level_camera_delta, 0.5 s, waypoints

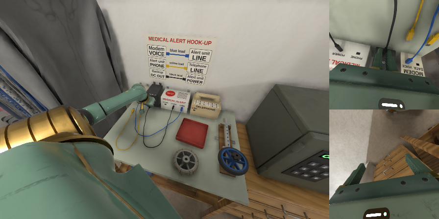R 452 635 -95, 0 100 0, -69 0 73, 110. L -101 535 614, 17 87 47, -95 1 33, 11. Base. Head 47 43. Camera 1411, 0 68 73, 100 0 0

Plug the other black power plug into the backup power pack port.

R501501500500500500500 L501518531500497500489 B500500500
